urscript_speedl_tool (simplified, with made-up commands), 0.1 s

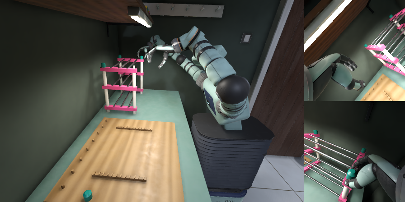R -79 180 1255, -10 85 -51, -100 -8 5, 32, tips 13 18 105, 18 62 106, 3 62 105. L 19 126 702, -41 91 9, 88 42 -20, 40, tips 13 -11 105, 17 -64 105, 4 -65 106. Base. Camera 512, 2 42 91, 100 -4 0

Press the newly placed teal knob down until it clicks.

right: speedl(in_tool([0.000, 0.000, 0.000, 0.00, 0.00, 0.00]), a=5)
right: rq_move(180)
right: set_thumb([0.004, 0.032, -0.002])
right: set_index([0.001, -0.009, 0.001])
right: set_middle([0.000, 0.000, 0.000])
left: speedl(in_tool([0.000, 0.000, 0.000, 0.00, 0.00, 0.00]), a=5)
left: rq_move(127)
left: set_thumb([0.000, 0.000, 0.000])
left: set_index([0.000, 0.000, 0.000])
left: set_middle([0.000, 0.000, 0.000])
set_base([0.000, 0.000, 0.00])
